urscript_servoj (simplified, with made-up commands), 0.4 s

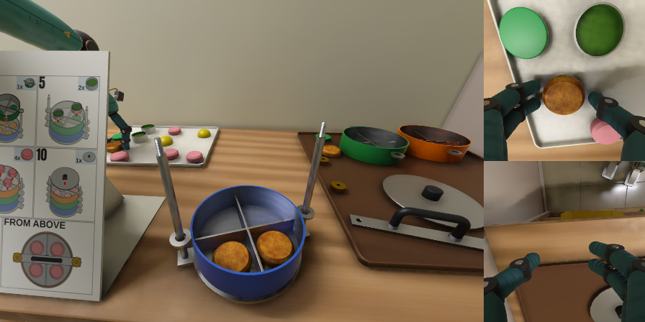R joints 80 80 -81 99 95 -74 -73, 456 -363 103, -1 0 -100, -33 95 0, 57, tips 0 -38 145, 12 37 146, -12 36 146. L joints 78 69 -102 44 -59 64 -95, 504 578 24, 0 0 -100, 18 -98 0, 56, tips 0 37 146, 12 -36 147, -12 -36 147. Torso joints 480. Base. Head 24 30. Camera 191 37 259, 79 35 -50, 41 -91 0
right: servoj([1.4004, 1.3951, -1.4164, 1.7238, 1.6519, -1.2941, -1.2796])
right: rq_move(140)
right: set_thumb([0.000, -0.038, 0.145])
right: set_index([0.012, 0.037, 0.146])
right: set_middle([-0.012, 0.036, 0.146])
left: servoj([1.3554, 1.2070, -1.7810, 0.7732, -1.0342, 1.1214, -1.6554])
left: rq_move(142)
left: set_thumb([0.000, 0.037, 0.146])
left: set_index([0.012, -0.036, 0.147])
left: set_middle([-0.012, -0.036, 0.147])
set_torso([0.480])
set_base([0.000, 0.000, 0.0000])
set_head([0.4223, 0.5248])

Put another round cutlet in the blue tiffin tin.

right: rq_move(138)
right: set_middle([-0.012, 0.037, 0.146])
left: servoj([1.3524, 1.2051, -1.7802, 0.7717, -1.0340, 1.1179, -1.6562])
left: rq_move(162)
left: set_thumb([0.000, 0.033, 0.146])
left: set_index([0.012, -0.031, 0.147])
left: set_middle([-0.012, -0.032, 0.147])
set_head([0.4201, 0.5232])
